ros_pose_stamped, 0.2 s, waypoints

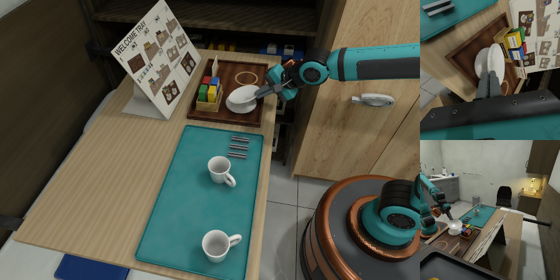R 609 -139 99, 69 -18 -70, 68 -19 71, 4. Camera 544 644 727, 20 -64 -74, -96 -27 -4
pose: {position: {x: 0.6088, y: -0.1393, z: 0.0994}, orientation: {x: 0.734, y: 0.559, z: 0.235, w: 0.304}}
gripper: {position: 0.0035}

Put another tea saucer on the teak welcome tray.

pose: {position: {x: 0.6195, y: -0.2211, z: 0.0992}, orientation: {x: 0.816, y: 0.427, z: 0.179, w: 0.345}}
gripper: {position: 0.0000}
